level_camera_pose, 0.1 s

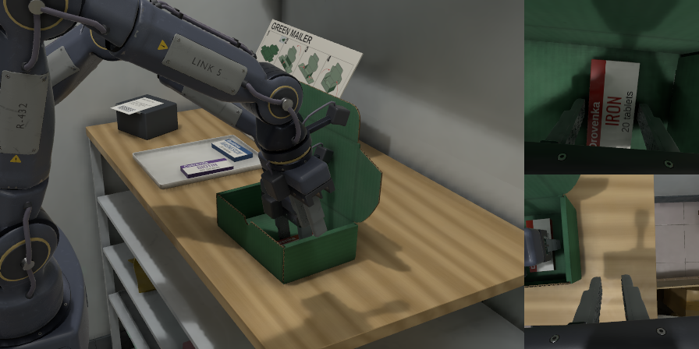R 75 460 838, 29 94 18, 52 0 -85, 22. L 62 592 1005, 14 98 10, 52 1 -85, 61. Base. Camera 1411, 0 42 91, 100 0 0
R519615460529594518552500415022 L516648501514598510552501415061 B500500500

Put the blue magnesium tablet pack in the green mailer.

L516646501514598510553501415061
